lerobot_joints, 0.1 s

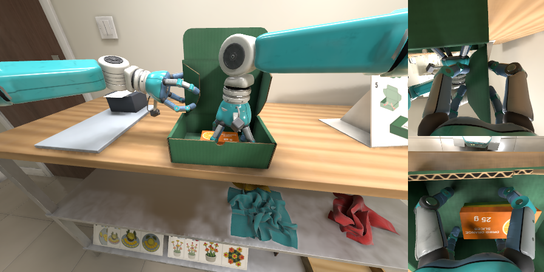R joints 75 11 -70 64 73 -85 17, 481 12 15, 1 1 -100, 65 76 1, 100, tips 0 -57 123, 57 0 123, 0 57 123, -57 0 123. L joints 44 46 -43 81 132 -51 -127, 530 125 129, 13 -96 -27, 74 27 -62, 58, tips 0 35 123, 25 0 123, 0 -36 123, -40 0 123. Torso joints 479. Base. Head 12 32. Camera 163 18 235, 83 18 -53, 21 -98 0
{"right_j1.pos": 74.5, "right_j2.pos": 10.7, "right_j3.pos": -70.4, "right_j4.pos": 64.4, "right_j5.pos": 72.6, "right_j6.pos": -85.2, "right_j7.pos": 16.6, "right_grip.pos": 80, "right_thumb_x.pos": 0.0, "right_thumb_y.pos": -56.9, "right_thumb_z.pos": 123.3, "right_index_x.pos": 56.8, "right_index_y.pos": 0.0, "right_index_z.pos": 123.0, "right_middle_x.pos": 0.0, "right_middle_y.pos": 56.9, "right_middle_z.pos": 123.2, "right_ring_x.pos": -56.8, "right_ring_y.pos": 0.0, "right_ring_z.pos": 123.0, "left_j1.pos": 44.2, "left_j2.pos": 46.1, "left_j3.pos": -43.1, "left_j4.pos": 81.2, "left_j5.pos": 131.8, "left_j6.pos": -51.1, "left_j7.pos": -127.0, "left_grip.pos": 46, "left_thumb_x.pos": 0.0, "left_thumb_y.pos": 35.1, "left_thumb_z.pos": 123.3, "left_index_x.pos": 24.6, "left_index_y.pos": 0.0, "left_index_z.pos": 123.4, "left_middle_x.pos": 0.0, "left_middle_y.pos": -36.1, "left_middle_z.pos": 123.4, "left_ring_x.pos": -39.8, "left_ring_y.pos": 0.0, "left_ring_z.pos": 123.3, "t1.pos": 479.2, "forward.pos": 0.0, "left.pos": 0.0, "turn_left.pos": 0.0, "pan.pos": 11.9, "tilt.pos": 31.7}

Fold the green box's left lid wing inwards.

{"right_j1.pos": 73.9, "right_j2.pos": 10.4, "right_j3.pos": -70.9, "right_j4.pos": 63.5, "right_j5.pos": 72.4, "right_j6.pos": -84.3, "right_j7.pos": 16.0, "right_grip.pos": 80, "right_thumb_x.pos": 0.0, "right_thumb_y.pos": -56.8, "right_thumb_z.pos": 123.4, "right_index_x.pos": 59.3, "right_index_y.pos": 0.0, "right_index_z.pos": 123.3, "right_middle_x.pos": 0.0, "right_middle_y.pos": 56.5, "right_middle_z.pos": 123.2, "right_ring_x.pos": -56.8, "right_ring_y.pos": 0.0, "right_ring_z.pos": 123.0, "left_j1.pos": 44.4, "left_j2.pos": 45.4, "left_j3.pos": -43.1, "left_j4.pos": 80.1, "left_j5.pos": 131.7, "left_j6.pos": -51.3, "left_j7.pos": -127.3, "left_grip.pos": 33, "left_thumb_x.pos": 0.0, "left_thumb_y.pos": 28.1, "left_thumb_z.pos": 121.3, "left_index_x.pos": 16.7, "left_index_y.pos": 0.0, "left_index_z.pos": 119.9, "left_middle_x.pos": 0.0, "left_middle_y.pos": -26.0, "left_middle_z.pos": 120.7, "left_ring_x.pos": -30.8, "left_ring_y.pos": 0.0, "left_ring_z.pos": 121.2, "t1.pos": 478.7, "forward.pos": 0.0, "left.pos": 0.0, "turn_left.pos": 0.0, "pan.pos": 11.9, "tilt.pos": 31.7}
